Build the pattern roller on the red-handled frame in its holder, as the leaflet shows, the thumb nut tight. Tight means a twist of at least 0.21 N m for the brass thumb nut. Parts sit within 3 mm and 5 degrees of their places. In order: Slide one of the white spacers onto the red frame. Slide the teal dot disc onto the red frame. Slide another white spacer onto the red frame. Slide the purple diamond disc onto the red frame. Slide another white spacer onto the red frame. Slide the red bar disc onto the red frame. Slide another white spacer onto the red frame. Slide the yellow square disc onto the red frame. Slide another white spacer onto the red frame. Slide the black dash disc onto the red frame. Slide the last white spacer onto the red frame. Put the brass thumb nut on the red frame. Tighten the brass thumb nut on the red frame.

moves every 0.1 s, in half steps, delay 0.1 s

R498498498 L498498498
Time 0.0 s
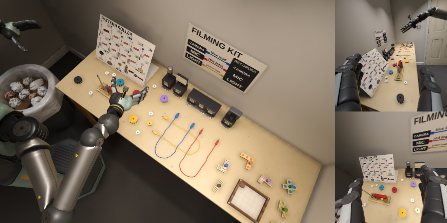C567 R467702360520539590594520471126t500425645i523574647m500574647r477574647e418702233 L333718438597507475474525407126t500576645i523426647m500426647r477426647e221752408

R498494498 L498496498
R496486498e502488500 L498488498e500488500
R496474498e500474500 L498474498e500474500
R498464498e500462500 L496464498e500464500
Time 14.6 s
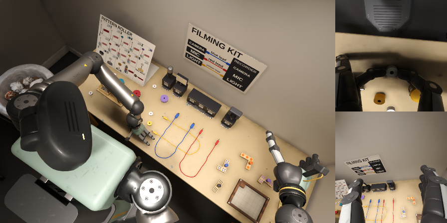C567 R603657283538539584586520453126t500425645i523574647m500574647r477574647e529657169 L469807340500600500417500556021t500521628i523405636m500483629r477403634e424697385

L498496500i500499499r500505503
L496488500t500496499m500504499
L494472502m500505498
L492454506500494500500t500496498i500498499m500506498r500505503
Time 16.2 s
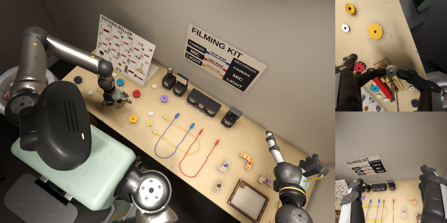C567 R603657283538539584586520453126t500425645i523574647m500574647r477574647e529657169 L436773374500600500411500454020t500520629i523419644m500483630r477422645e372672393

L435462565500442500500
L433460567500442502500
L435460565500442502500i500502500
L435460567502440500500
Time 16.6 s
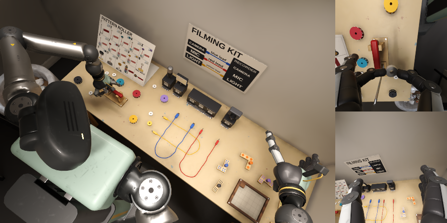C567 R603657283538539584586520453126t500425645i523574647m500574647r477574647e529657169 L423764389500600500440500420020t500520629i523421645m500483630r477422645e355667387

L437466567502440500500
L437472563500442500500
L445484558500450500500
L454498546500458502500e484494491
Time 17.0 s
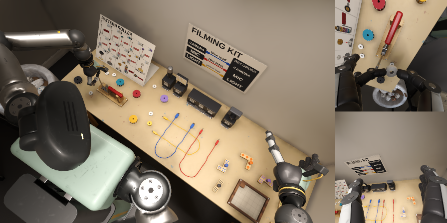C567 R603657283538539584586520453126t500425645i523574647m500574647r477574647e529657169 L409757403501600500480500402020t500520629i523423645m500483630r477422645e344665380

L466508535500468502500
L477512523500478500500
L488512509
L496506500502498500500
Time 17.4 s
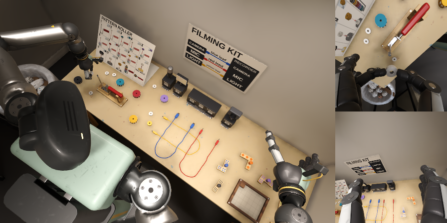C567 R603657283538539584586520453126t500425645i523574647m500574647r477574647e529657169 L401758412500600499506499400020t500520629i523423645m500483631r477422645e341664378

L498502498
hold
L500500498
hold
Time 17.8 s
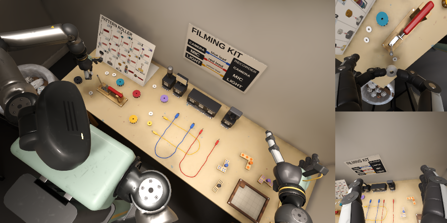C567 R603657283538539584586520453126t500425645i523574647m500574647r477574647e529657169 L401759412500600500507500400020t500520629i523423645m500483631r477422645e341665378

hold
hold
L506500500496500500500
L516504503494500500500
L528508505490500500500
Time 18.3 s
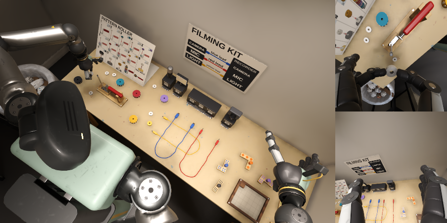C567 R602657283538539584586520453126t500425645i523574647m500574647r477574647e529657169 L401759412500600499507499400020t500520629i523423645m500483631r477422645e342665378

L534508505488500499500
L528506503490500500500
L516504501492500500500
L506500498
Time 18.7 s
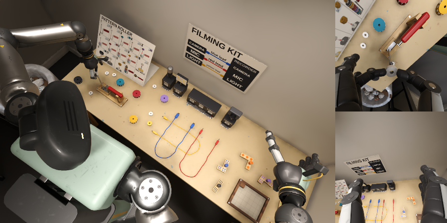C567 R603657283538539584586520452126t500425645i523574647m500574647r477574647e529657169 L408761413500600491507491401020t500520629i523423645m500483631r477422645e349665384

hold
hold
hold
hold
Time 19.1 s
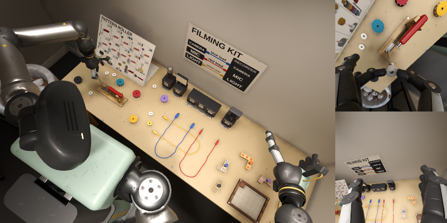C567 R602657283538539584586520453126t500425645i523574647m500574647r477574647e529657169 L409761413500599490506490401020t500520629i523423645m500483631r477422645e351665384

L498504500
L498508498
L498510498
L498510498
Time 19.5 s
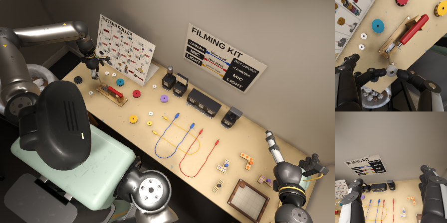C567 R603657283538539584586520453126t500425645i523574647m500574647r477574647e529657169 L409762413500599489506489401020t500520629i523423645m500483631r477422645e351666384

L498510498
L498508500
L498504500
hold
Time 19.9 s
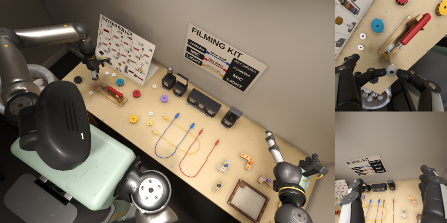C567 R603657283538539584586520453126t500425645i523574647m500574647r477574647e529657169 L409764413500599490506490401020t500520629i523423645m500483631r477422645e351667385

hold
L498506498500500492500
L498514498501498486500
L498526498501498476500
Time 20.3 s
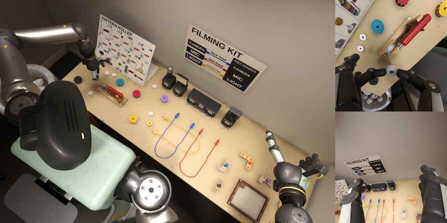C567 R603657283538539584586520453126t500425645i523574647m500574647r477574647e529657169 L409766413504599490506489401020t500520629i523423645m500483631r477422645e350667384

L498536498502496466500
L496540498504496462500
L496538498504496462500
L498538498504496462500
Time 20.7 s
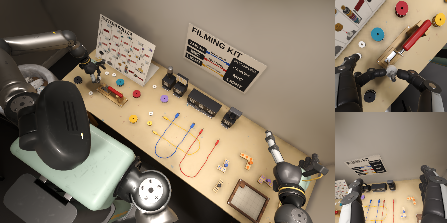C567 R602657283538539584586520453126t500425645i523574647m500574647r477574647e529657169 L409774413527596492506489401020t500520629i523423645m500483631r477422645e341670377

L498540498502496462500
L498540498502496460500
L498540498504494460500
L498540498504494462500
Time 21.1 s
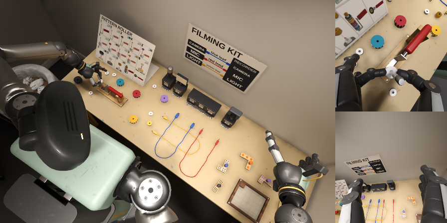C567 R603657283538539584586520453126t500425645i523574647m500574647r477574647e529657169 L409782413552585494506489401019t500520629i523423645m500483631r477422645e334673371

L496542498504496462500
L498542498504496460500
L498542496502496464500e518542507
L498544496501496476500e524542511
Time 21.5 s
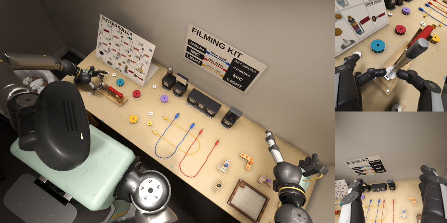C567 R602657283538539584586520453126t500425645i523574647m500574647r477574647e529657169 L409791413574567497506490401019t500520629i523423645m500483631r477422645e334679370

L500542496503498488500t500496498m500506498
L500534496t500499499m500502499
L500524496t500501500m500500499
L498516496m500499500
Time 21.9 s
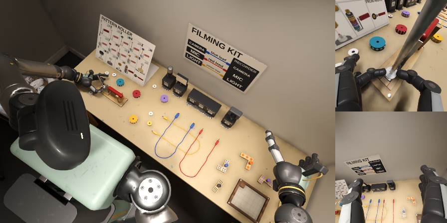C567 R602657283538539584586520453126t500425645i523574647m500574647r477574647e529657169 L409798413579561499506491401019t500520629i523423645m500483631r477422645e339687371

Lt500502500
Lt500502500m500498500
Lt500504500i500497499m500496500r500497499
Lt500506500i500490495m500493500r500494497
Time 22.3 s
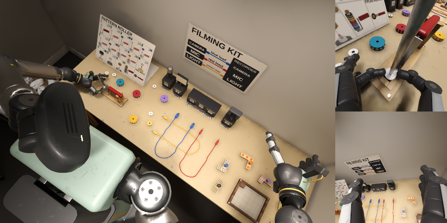C567 R603657282538539584586520453126t500425645i523574647m500574647r477574647e529657169 L409799413579561501506494400023t500521629i523423645m500481631r477422645e339688371

L486502499i500486493r500482490
L470490499i500486492r500484491
L454458502494506502500i500488492r500478484
L446422502498514506500i500489492r500489491
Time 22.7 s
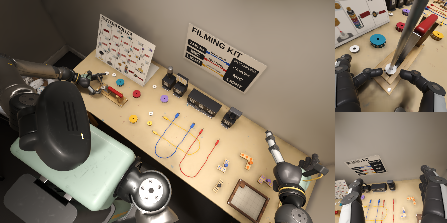C567 R603657283538539584586520453126t500425645i523574647m500574647r477574647e529657169 L405797413579562499506491401034t500526628i523408637m500475631r477406637e337687371

L466402502502526510500i500492493
L500394506503540516500i500495496
L524392509505548518500t500503501m500497500
L531386513509552520500t500506501m500494500
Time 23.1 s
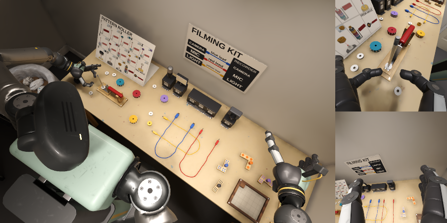C567 R602657283538538584586520452126t500425645i523574647m500574647r477574647e529657169 L400777414571569484485493401035t500527629i523398630m500475631r477398630e332675368

L534400511509554520500t500509504m500491504e548462550
L534420511511554521500t500511509m500489509
L532448511513554519500t500511512m500489512
L534474507515554517500m500493508
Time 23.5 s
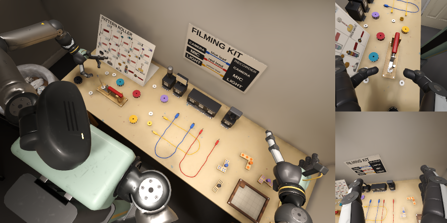C567 R603657283538539584586520453126t500425645i523574647m500574647r477574647e529657169 L407758417551579467451496413056t500537635i523398630m500463637r477398630e340667376

L534490507517554517500
L534494509519554515500
L534496509520552511500
L532498507522550509500
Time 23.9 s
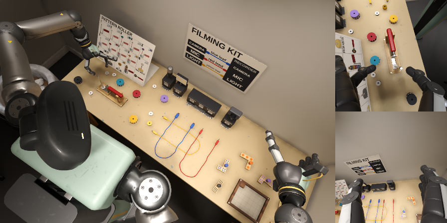C567 R603657283538539584586520452126t500425645i523574647m500574647r477574647e529657169 L414757419528588462421499439067t500543643i523398630m500458643r477398630e356661387

L532498507524552507500e557474521
L532500507524552505500t500500499e551472516
L532510507522550503500
L532524507524552501500
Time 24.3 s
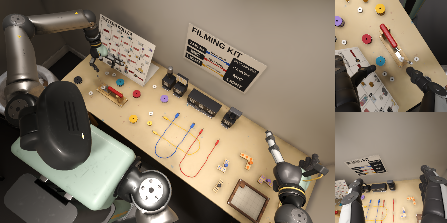C567 R603657283538539584586520453126t500425645i523574647m500574647r477574647e529657169 L421757421511595470404502473067t500543642i523398630m500458643r477398630e367656392

L532548507524550499500
L530580507522548495500e532536511
L528602505520548493500e528556511
L526610507520546491500e530556509
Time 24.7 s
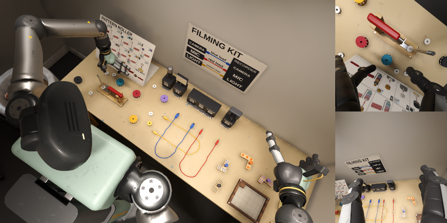C567 R603657283538539584586520452126t500425645i523574647m500574647r477574647e529657169 L428770423503599484401505511067t500543642i523398630m500458643r477398630e375659394

L524606505518540491500
L520586505514532491500e518554501
L512568503510522492500e510552498
L506548502508514494500e506540498
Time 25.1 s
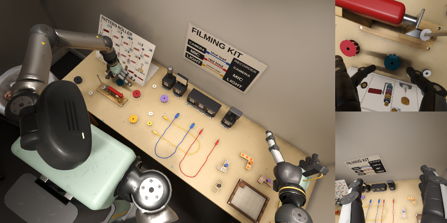C567 R603657283538539584586520452126t500425645i523574647m500574647r477574647e528657169 L433792425506600494408507539067t500543642i523398630m500458643r477398630e382671395

L502530500506508496500e508520500
L500516500e506510500
L500506500e504506500
L498502498500500500500
